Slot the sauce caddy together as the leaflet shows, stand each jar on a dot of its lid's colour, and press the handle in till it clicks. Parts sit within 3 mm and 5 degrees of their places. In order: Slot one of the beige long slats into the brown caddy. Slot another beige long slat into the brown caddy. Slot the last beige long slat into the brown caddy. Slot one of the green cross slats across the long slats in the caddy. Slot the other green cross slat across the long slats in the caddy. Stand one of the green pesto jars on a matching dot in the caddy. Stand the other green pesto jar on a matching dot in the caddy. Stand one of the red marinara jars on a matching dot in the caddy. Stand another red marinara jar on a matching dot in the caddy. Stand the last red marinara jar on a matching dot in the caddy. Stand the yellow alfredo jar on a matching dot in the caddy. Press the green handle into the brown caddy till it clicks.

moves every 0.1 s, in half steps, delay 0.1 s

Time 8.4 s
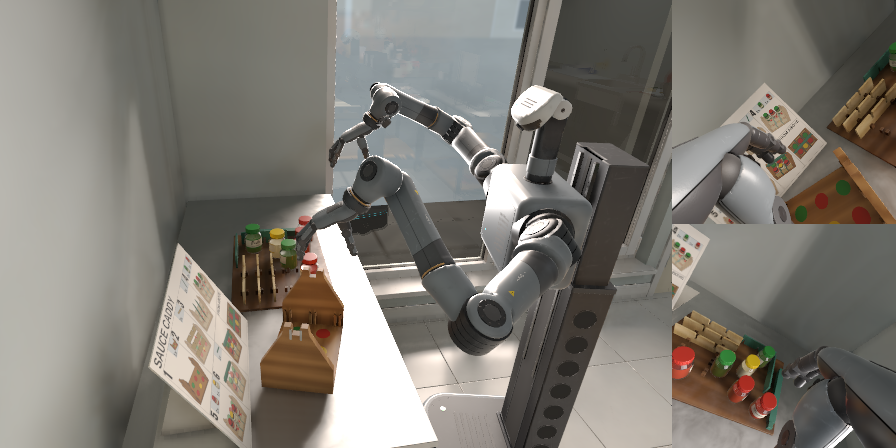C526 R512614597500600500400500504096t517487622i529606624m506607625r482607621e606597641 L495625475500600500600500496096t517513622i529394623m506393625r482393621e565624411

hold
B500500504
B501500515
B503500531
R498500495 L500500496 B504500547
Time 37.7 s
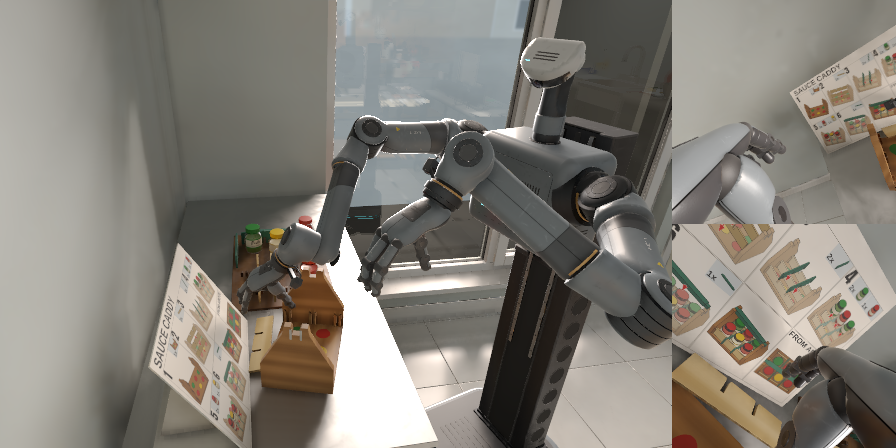C526 R460668477511597520401511503096t517487622i529606623m506607625r487540567e519575538 L526597410500600500590500544096t517513622i529394623m506393625r482393621e617597387

R512540477480498496500
R505548487488498497500
R500548494494500500500
R501546496
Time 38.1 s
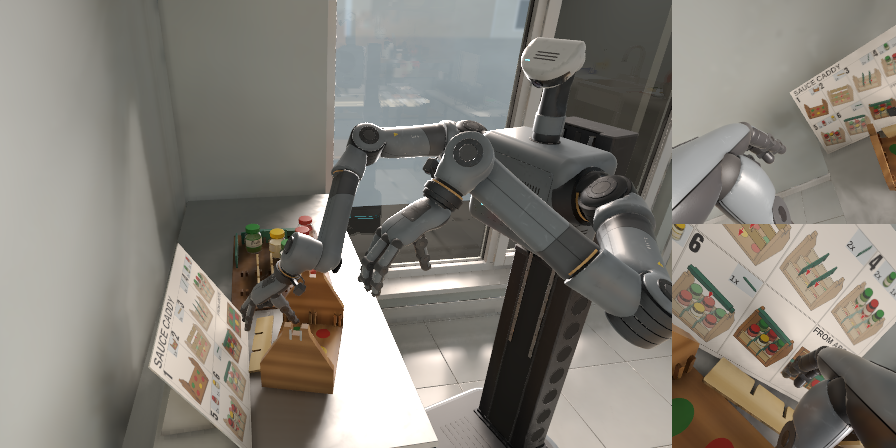C526 R462677472514599508401514501096t517487622i529606623m506607625r487540567e519580540 L526597410500600500590500544096t517513622i529394623m506393625r482393621e617597387

R502536501
R502520501e502508490
R500506500
hold
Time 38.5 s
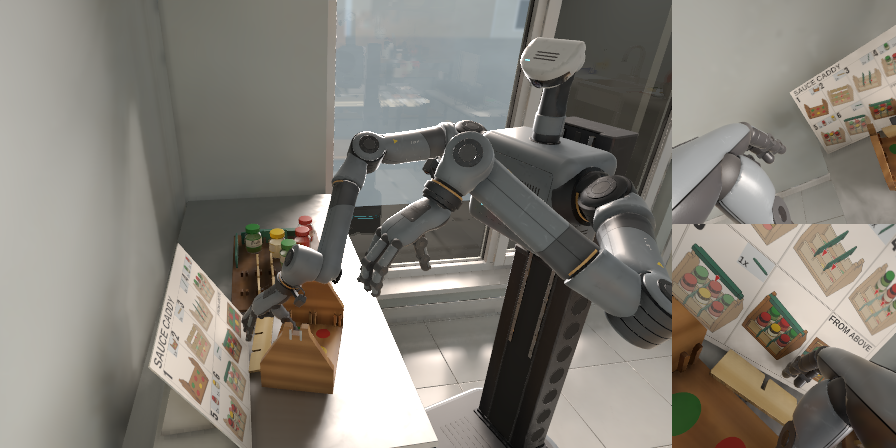C526 R462684472514599507401514501096t517487622i529606623m506607625r487540567e519585538 L526597410500600500590500544096t517513622i529394623m506393625r482393621e617597387

hold
R500510500
R497520501501498498500
R498524499
R498518499
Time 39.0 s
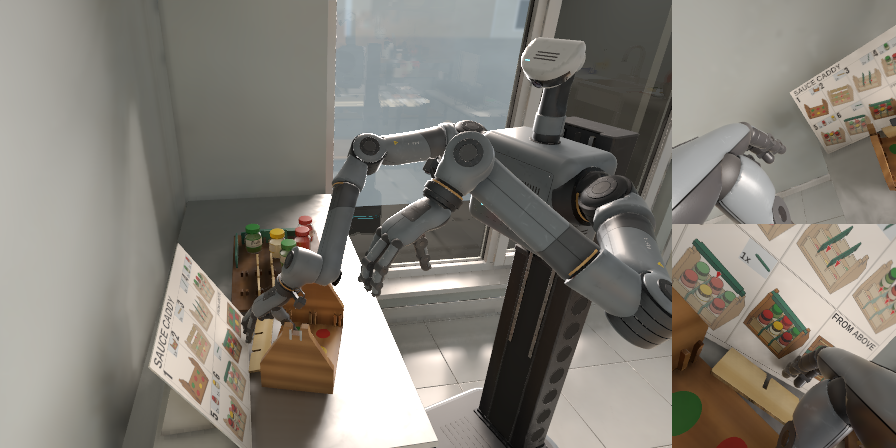C526 R462686472514599507401514501096t517487622i529606623m506607625r487540567e520587537 L526597410500600500590500544096t517513622i529394623m506393625r482393621e617597387

R502516501
R502512501i500499500
R504510500
R509508499i500501500
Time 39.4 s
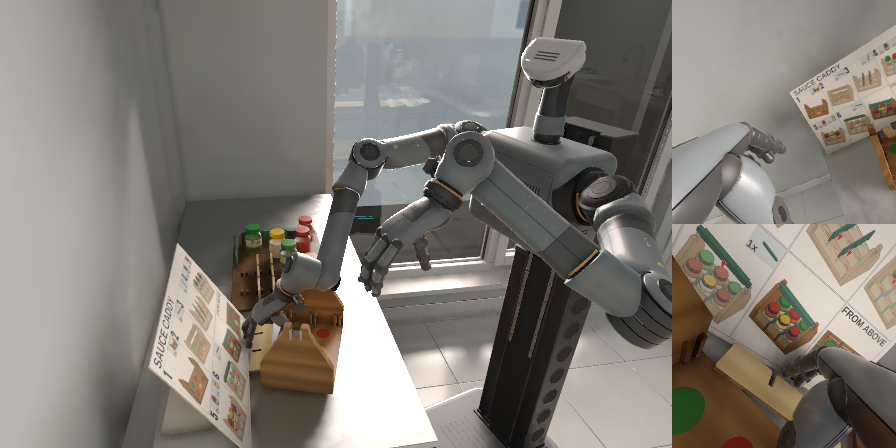C526 R462689472514599507401514500096t517487622i529605624m506607625r487540567e520589536 L526597410500600500590500544096t517513622i529394623m506393625r482393621e617597387

R513504499
R517500500
R520500499
R518500499
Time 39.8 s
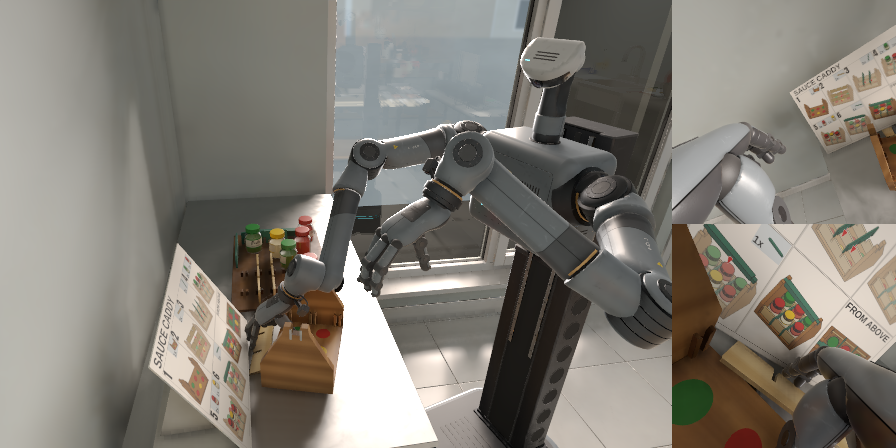C526 R465690472514599507401514500096t517487622i529606623m506607625r487540567e520589536 L526597410500600500590500544096t517513622i529394623m506393625r482393621e617597387

R516500498
R516500498
R512500498
hold
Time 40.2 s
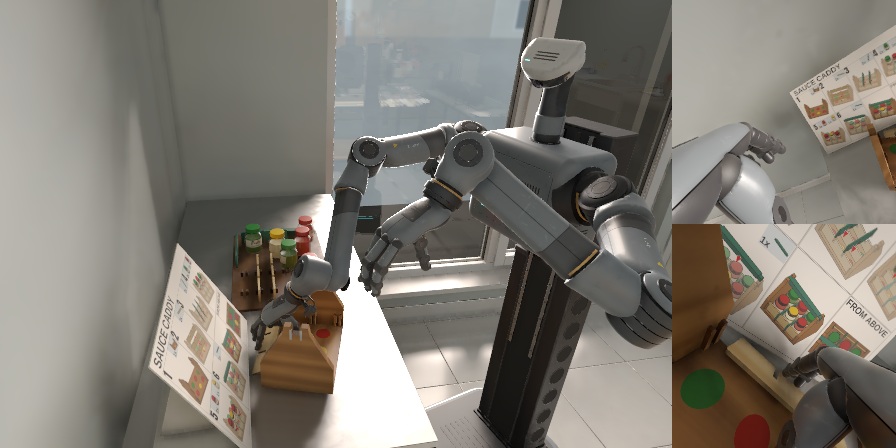C526 R468690472514599507401514500096t517487622i529607623m506607625r487540567e520588537 L526597410500600500590500544096t517513622i529394623m506393625r482393621e617597387

hold
hold
R511488500498504506500
R520478499496506511500
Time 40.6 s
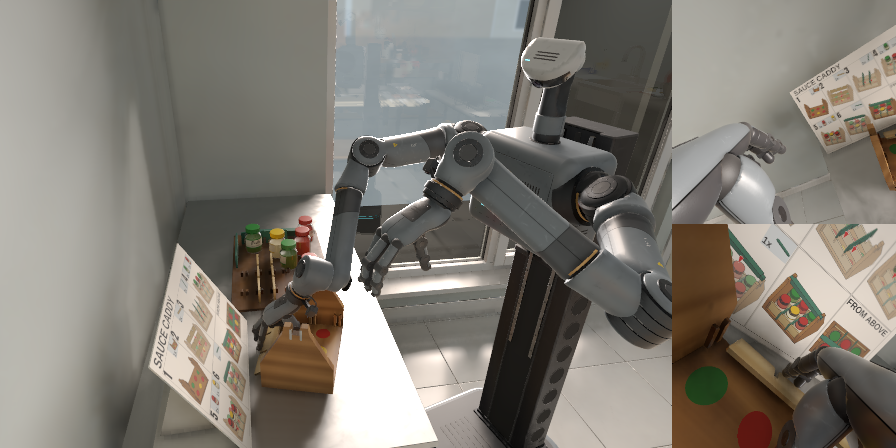C526 R469690471514599507401514500096t517487622i529607623m506607625r487540567e519588537 L526597410500600500590500544096t517513622i529394623m506393625r482393621e617597387

R526474493495506513500e498470506
R531476487497506512500e500478496
R531480471498504510500e502490484
R527488459500502506500e506502474
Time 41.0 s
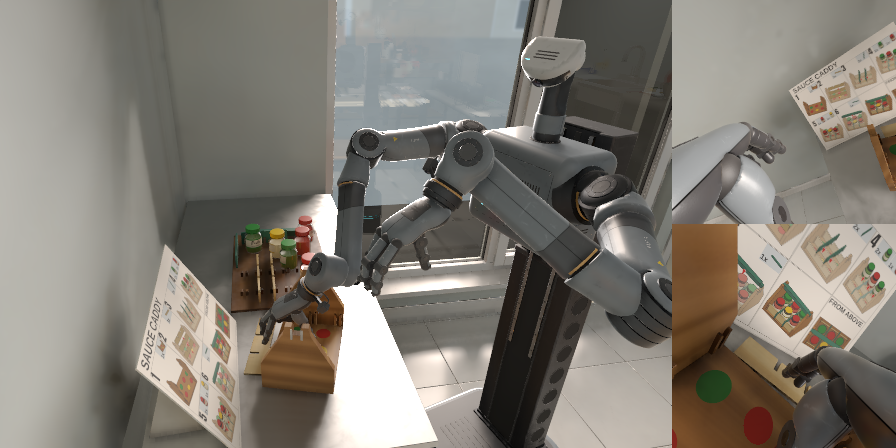C526 R474685470505600504400505504096t517487622i529606623m506607625r487540567e519583539 L526597410500600500590500544096t517513622i529394623m506393625r482393621e618597387

R516492448e510508463
R506498448500502500500e513514456
R500498452
R501498460502502501500
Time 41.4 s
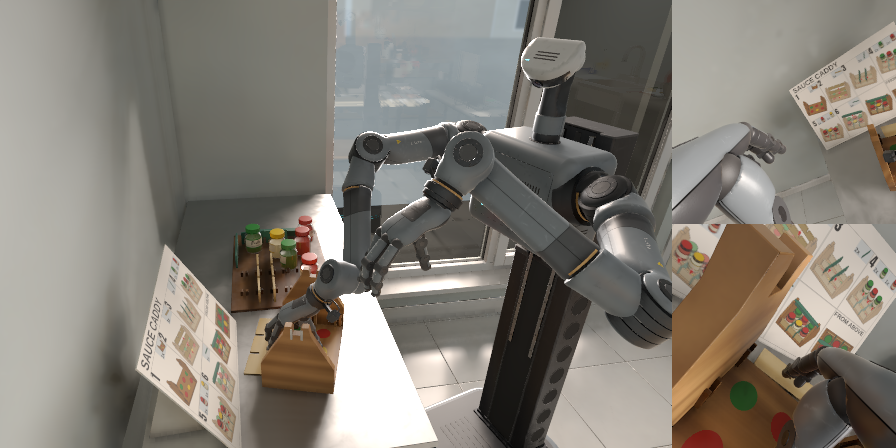C526 R477684460503600503400502506096t517487622i529606623m506607625r487540567e521584531 L526597410500600500590500544096t517513622i529394623m506393625r482393621e617597387

R501498477
hold
hold
R499500502
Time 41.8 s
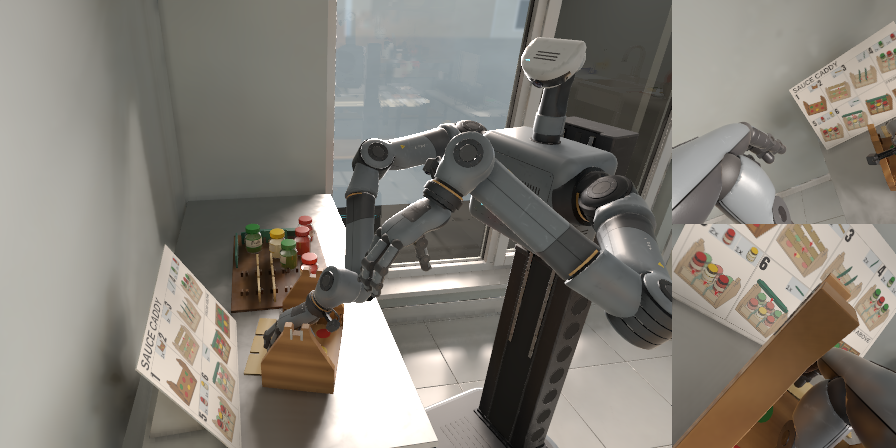C526 R477683454503600504400502507096t517487622i529606623m506607625r487540567e523587526 L526597410500600500590500544096t517513622i529394623m506393625r482393621e618597387

hold
R497500501500494500500 L500500500
R496500505500488500500
R494500509501486498500
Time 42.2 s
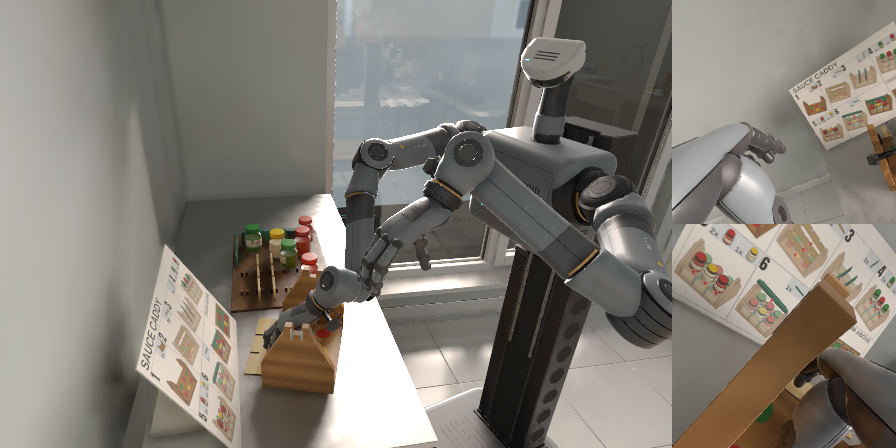C526 R477683454502600504400502505096t517487622i529606623m506607625r487540567e523587527 L526597410500600500590500544096t517513622i529394623m506393625r482393621e617597387

R496500511501484498500
R496500511500484500500
R494500509500484500500
R495500507501484498500
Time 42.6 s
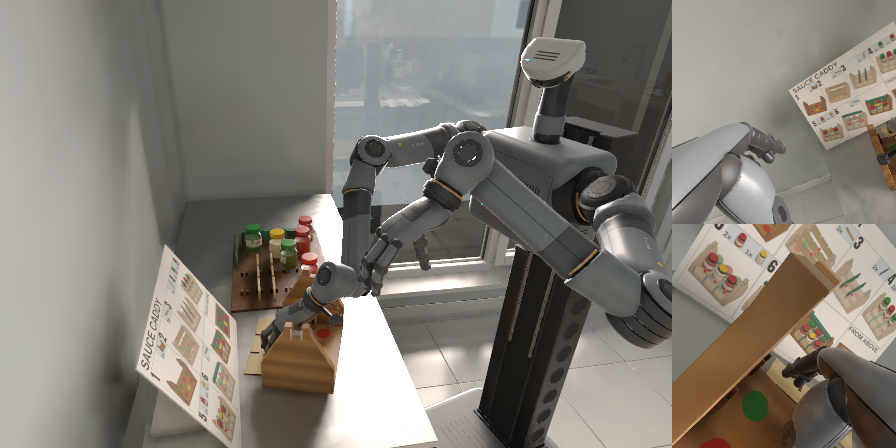C526 R476684457502600505400503494096t517487622i529606623m506607625r487540567e521585530 L526597410500600500590500544096t517513622i529394623m506393625r482393621e617597387

R494500509501484498500
R494502510501484498500
R492504510501484498500e496494509
R491506507501486498500e499494504
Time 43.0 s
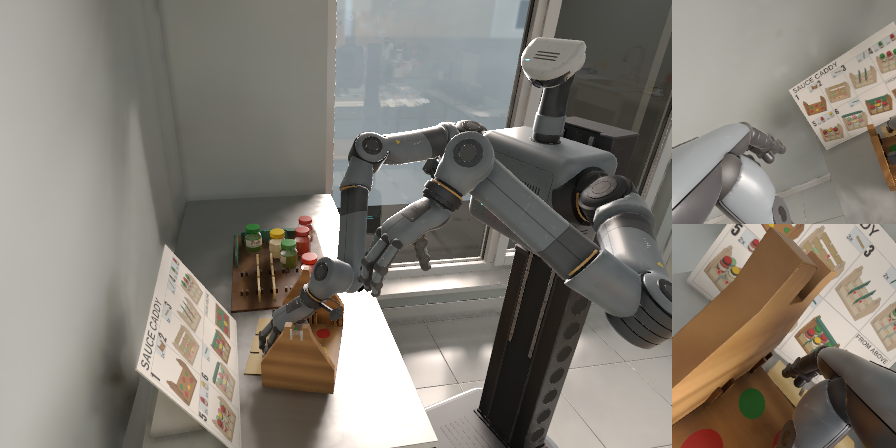C526 R475684458503600506402504482096t517487622i529606623m506607625r487540567e520584534 L526597410500600500590500544096t517513622i529394623m506393625r482393621e617597387

R489506506501486496500
R489512506503486497500
R489516506503488497500
R494518504
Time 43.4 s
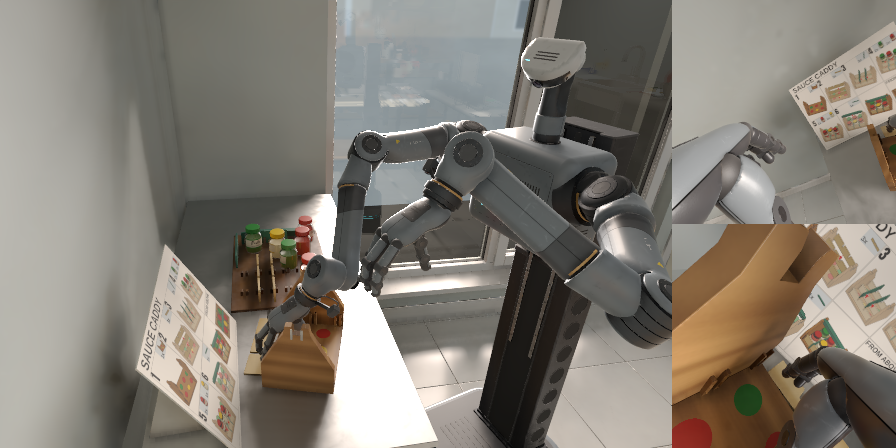C526 R473686460504600508404506471096t517487622i529606623m506607625r487540567e520584535 L526597410500600500590500544096t517513622i529394623m506393625r482393621e617597387

R500518500500498500500
R503516499
R505512498
R510504497
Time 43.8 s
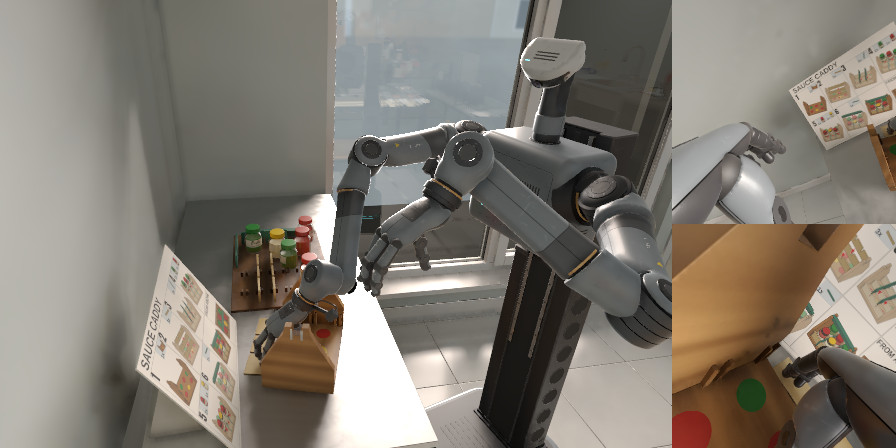C526 R472689460505600509405507468096t517487622i529606623m506607625r487540567e520587534 L526597410500600500590500544096t517513622i529394623m506393625r482393621e617597387

R513500499500498500500
R518500499
R523500496500498500500
R528500494501496498500
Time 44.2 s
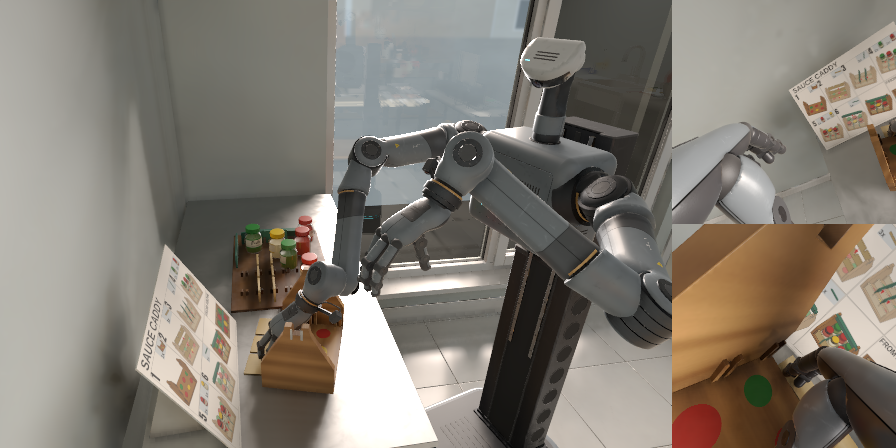C526 R474690460504600509406507468096t517487622i529609622m506607625r487540567e520587534 L526597410500600500590500544096t517513622i529394623m506393625r482393621e617597387

R532502496i500495502
R529504499501496498500
R527506498i500497501
R521506496i500497501m500493501
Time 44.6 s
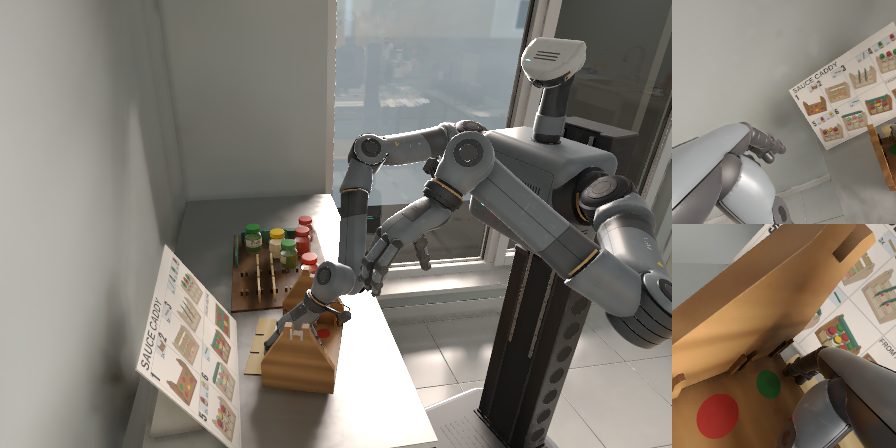C526 R479689459503600509406506466096t517487622i529607623m506613623r487540567e520586535 L526597410500600500590500544096t517513622i529394623m506393625r482393621e617597387

Rm500490502
Rm500489502
Rm500487502
Ri500497501m500486502
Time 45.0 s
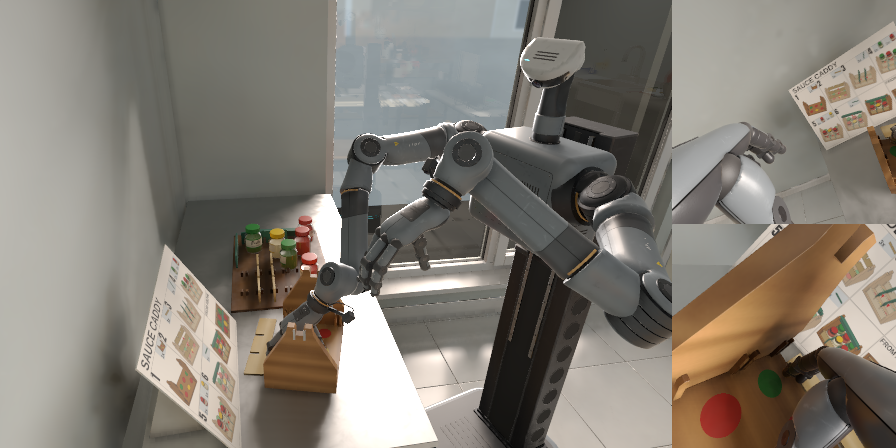C526 R480689459503600509406506466096t517487622i529607623m506614623r487540567e520586536 L526597410500600500590500544096t517513622i529394623m506393625r482393621e617597387

R509504499i500497501m500485502
R502494501m500484503e501488498
R495484507m500484503
R487480521500504496500m500486502
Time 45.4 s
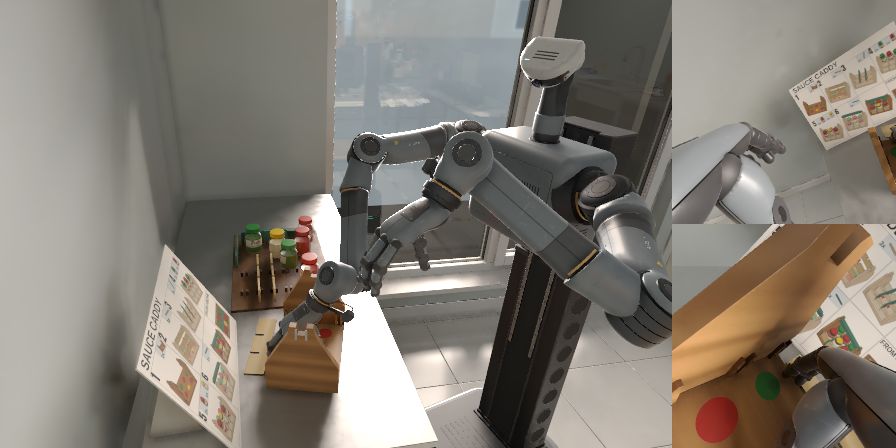C526 R480688459504600509406507465096t517487622i529604624m506603625r487540567e520585535 L525597410500600500590500544096t517513622i529394623m506393625r482393621e618596387

R479478537500512496500i500502500m500503500
R476482549500518496500m500509499
R477488553500522494500m500509499e495480528
R474492548500522494500 L499500502
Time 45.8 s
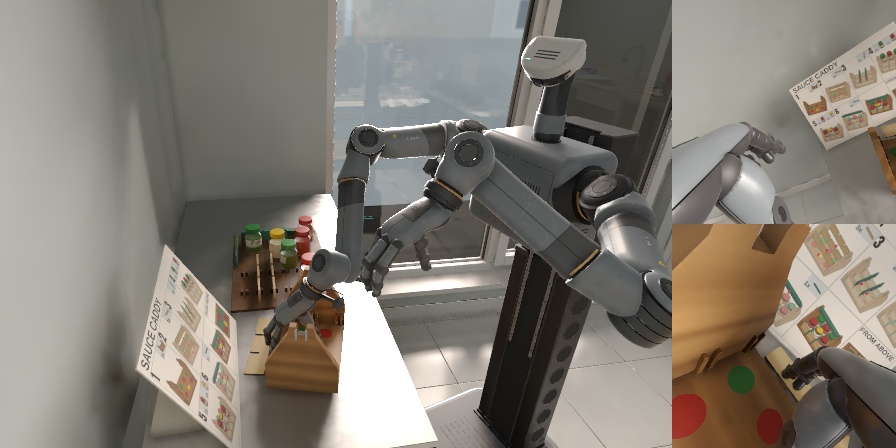C526 R476685467508599508404510475096t517487622i529604624m506604625r487540567e518581541 L526597410500600500590500544096t517513622i529394623m506393625r482393621e618596387

R469494535500522494500i500502499
R461498521500522494500 L501500498
R459502511500522494500 L501500498
R457504506502522494500
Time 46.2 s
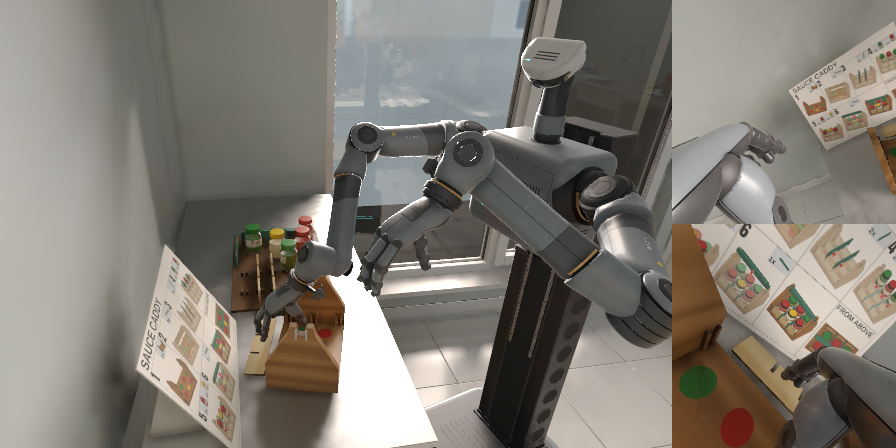C526 R469684474514599506401515491096t517487622i529602625m506607625r487540567e518581543 L526597410500600500590500544096t517513622i529394623m506393625r482393621e617597387

R456506502501522496500
R464514498501518498500
R475520498500514500500
R486512498500508500500
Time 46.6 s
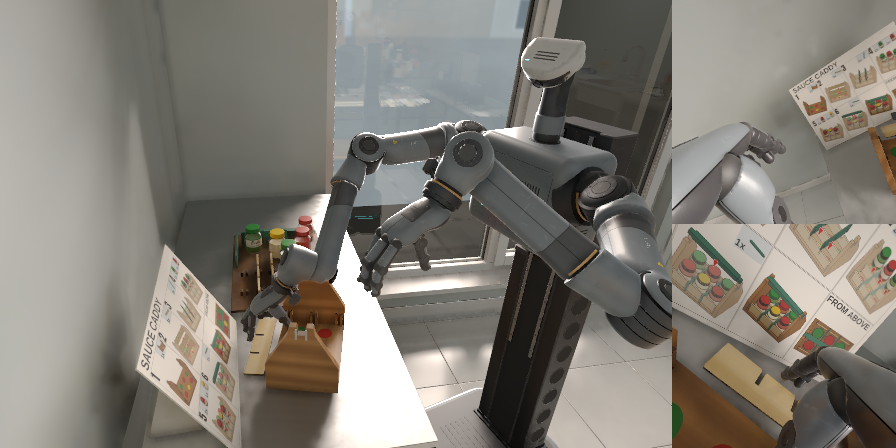C526 R461686474518598504402518506096t517487622i529602625m506607625r487540567e519586538 L526597410500600500590500544096t517513622i529394623m506393625r482393621e617597387

R496504500
hold
hold
R500508500499500502500
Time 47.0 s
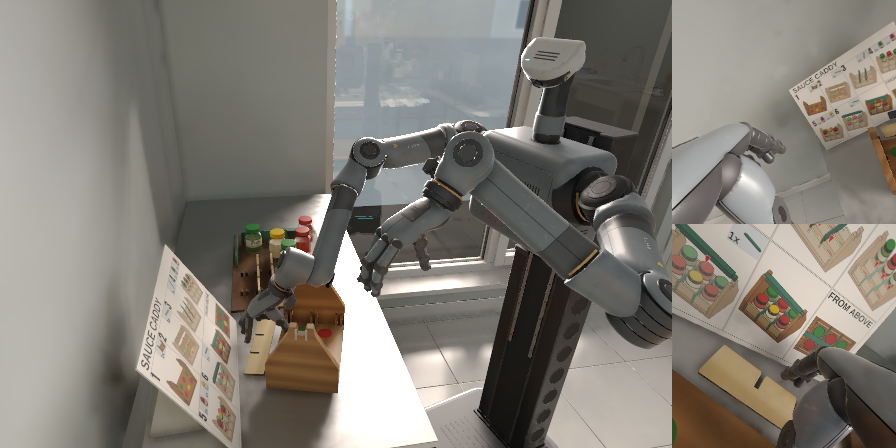C526 R460687474518598504402518508096t517487622i529602625m506607625r487540567e520589536 L526597410500600500590500544096t517513622i529394623m506393625r482393621e617597387

R501514498
R505516498499502502500e502506490
R508514497
R514508497500502500500
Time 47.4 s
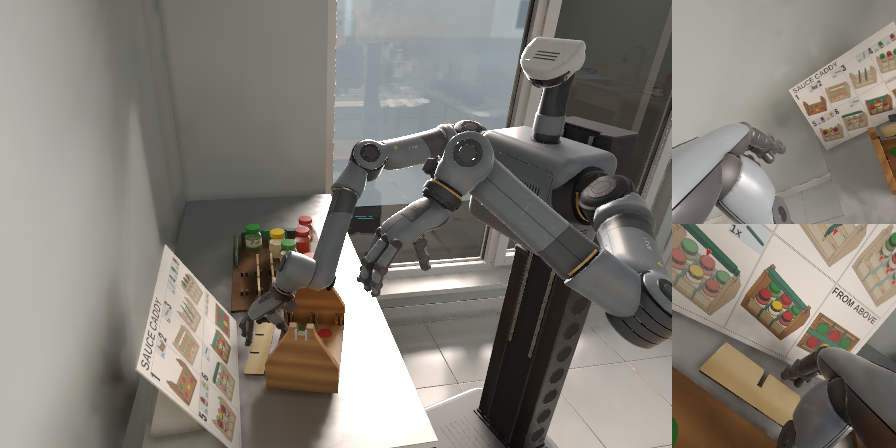C526 R460690474517598504402517509096t517487622i529602625m506607625r487540567e520590535 L526597410500600500590500544096t517513622i529394623m506393625r482393621e617597387

R517502500500504500500
R518500499500504500500
R516502498500504500500
R514502497
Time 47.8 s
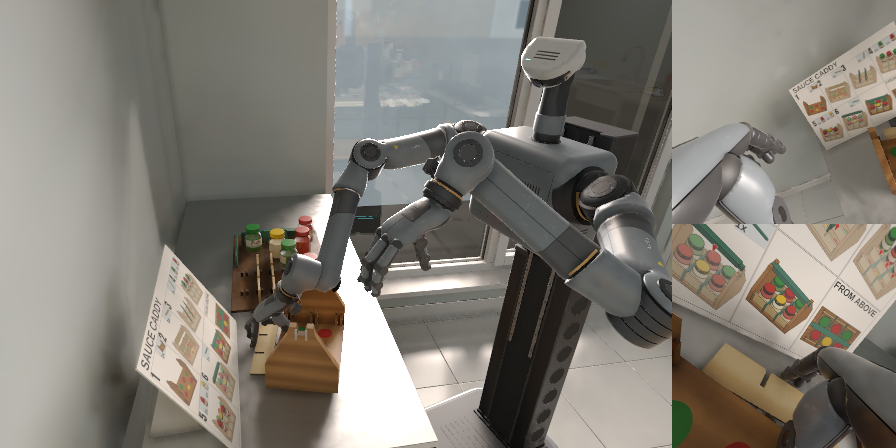C526 R464691473517598503402517511096t517487622i529602625m506607625r487540567e520589535 L526597410500600500590500544096t517513622i529394623m506393625r482393621e618597387

R513500499
R511500500
R508502501i500504499
R506502500i500504499
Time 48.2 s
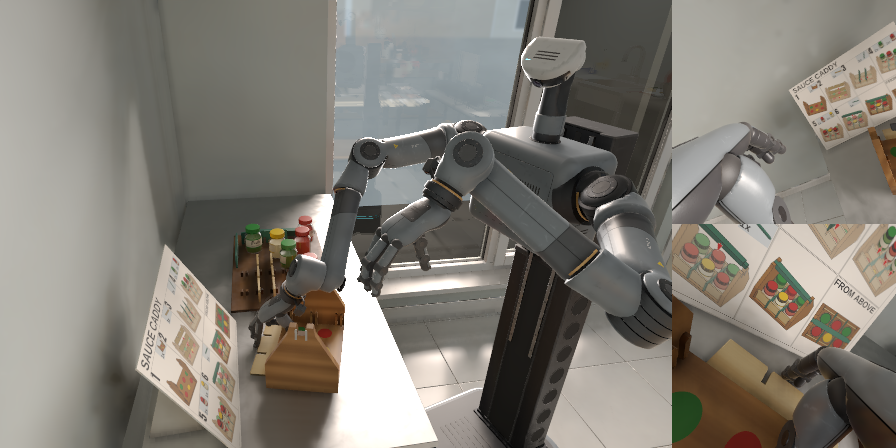C526 R466691473517599503402516512096t517487622i529604624m506607625r487540567e520589536 L526597410500600500590500544096t517513622i529394623m506393625r482393621e618597387

Ri500503499
hold
hold
R500504500i500499500m500498500
R502506501
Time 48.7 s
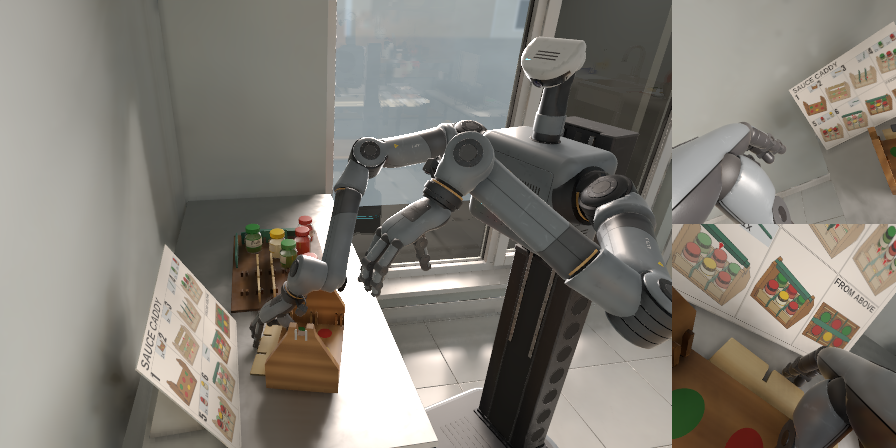C526 R466691473517599503402516512096t517487622i529607623m506608624r487540567e520589536 L526597410500600500590500544096t517513622i529394623m506393625r482393621e618597387

R503508499
Ri500497501m500498501
Ri500499501
Ri500497501m500497501
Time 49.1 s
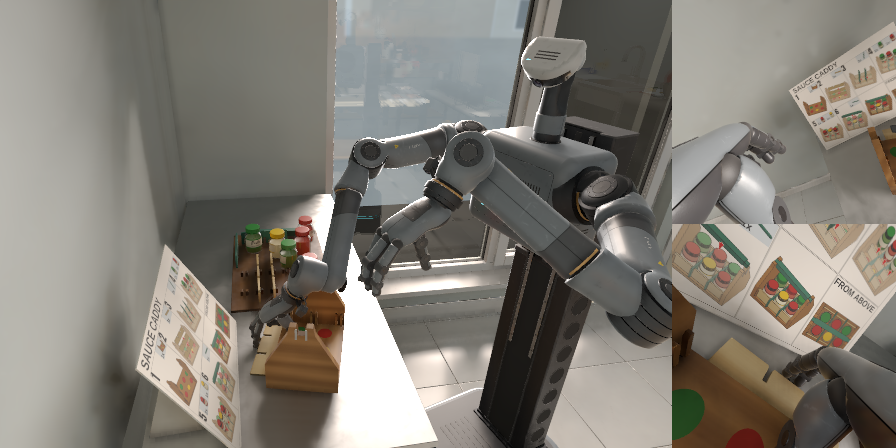C526 R466691473516599503402515512096t517487622i529606623m506608624r487540567e520589536 L526597410500600500590500544096t517513622i529394623m506393625r482393621e618597387

R502506501i500498501
R502502501i500499500
R503496499m500498501
R503494499i500500499
R503494499m500498501
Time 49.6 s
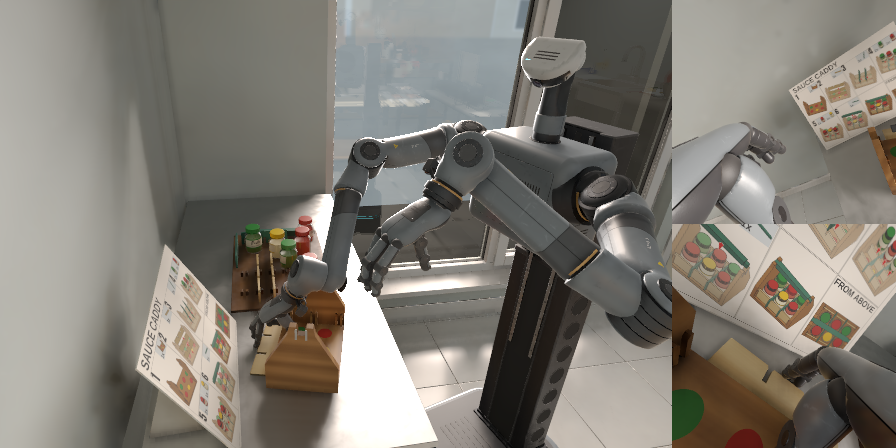C526 R466691473516599503402516512096t517487622i529605624m506607624r487540567e520589536 L526597410500600500590500544096t517513622i529394623m506393625r482393621e618597387

R504492500
R504490501i500503499
R502490501m500500499
R500490500m500502499
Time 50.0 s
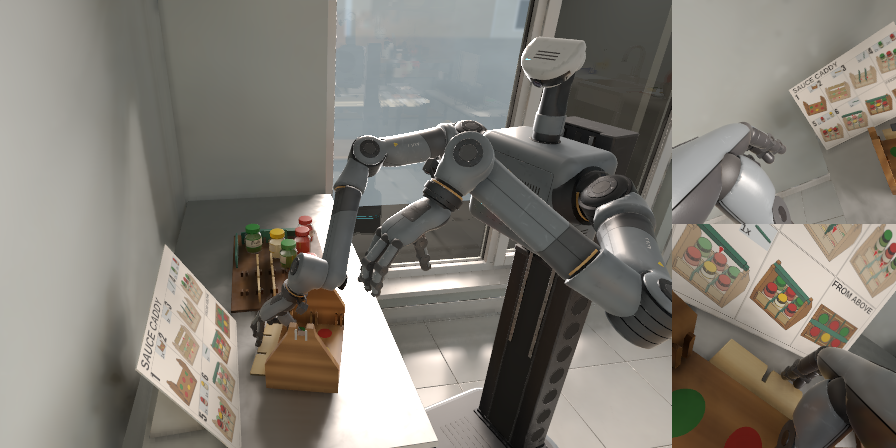C526 R467689473517599503402516512096t517487622i529603625m506605625r487540567e520587537 L526597410500600500590500544096t517513622i529394623m506393625r482393621e618597387

R503490499
R504488500i500501500
R504488500e499486497
R504488500
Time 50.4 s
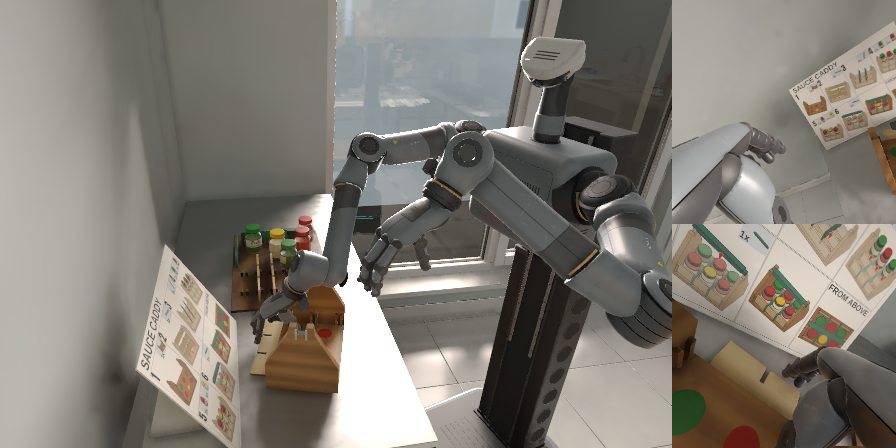C526 R467687473517598503402517512096t517487622i529606623m506607624r487540567e519586538 L526597410500600500590500544096t517513622i529394623m506393625r482393621e618597387

R506488500
R506490502
R506492500
R504494500
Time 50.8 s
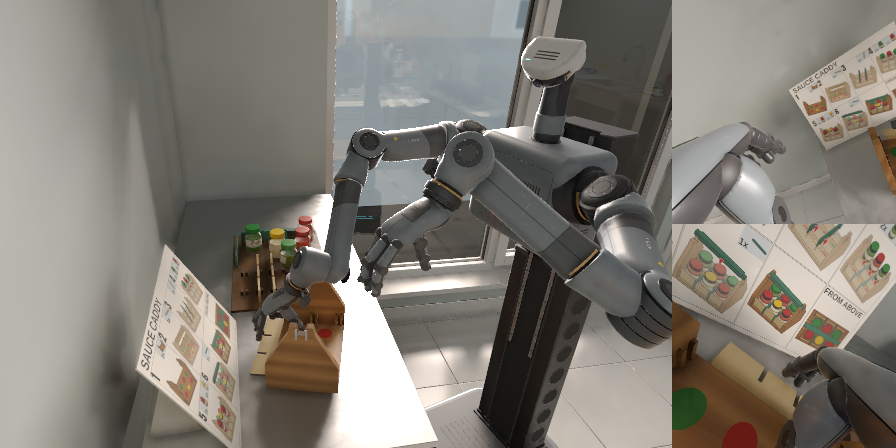C526 R468685473517598503402517512096t517487622i529606623m506607624r487540567e519583538 L526597410500600500590500544096t517513622i529394623m506393625r482393621e618597387

R503496499
hold
hold
hold
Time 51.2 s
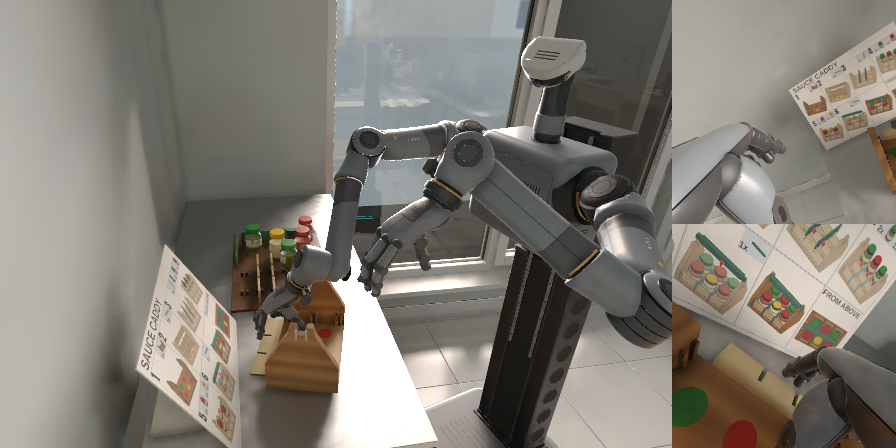C526 R469684473517598503402517512096t517487622i529606623m506607624r487540567e519582538 L526597410500600500590500544096t517513622i529394623m506393625r482393621e618597387

R491508501
R484518502
R482522501
R484522502
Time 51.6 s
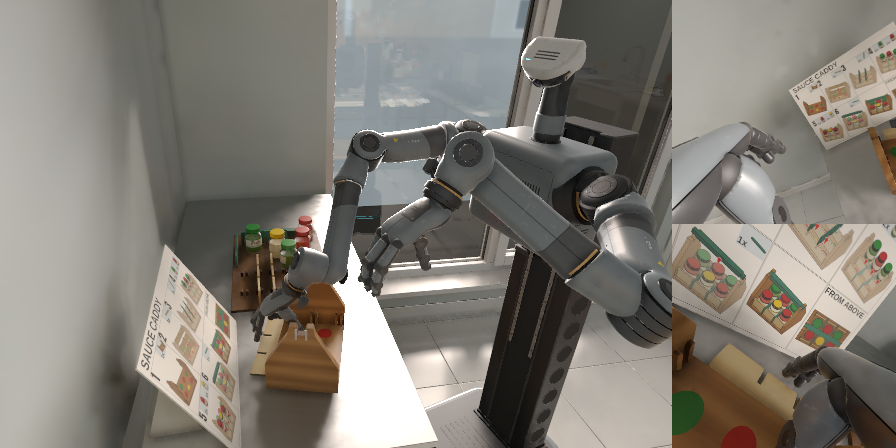C526 R467686473517598503402517512096t517487622i529606623m506607624r487540567e519584537 L526597410500600500590500544096t517513622i529394623m506393625r482393621e618597387

R491522501
R498520499
R500514500
R500510500
